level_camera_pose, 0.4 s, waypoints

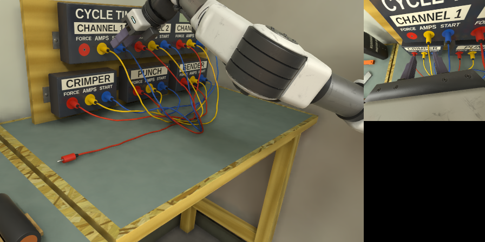R -155 125 845, -67 64 37, 49 1 87, 42. Base. Camera 378, 4 38 93, 100 -9 0
R461531461433564537549501587042 B500500500

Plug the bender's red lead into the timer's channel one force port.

R450534430424565504506500600042
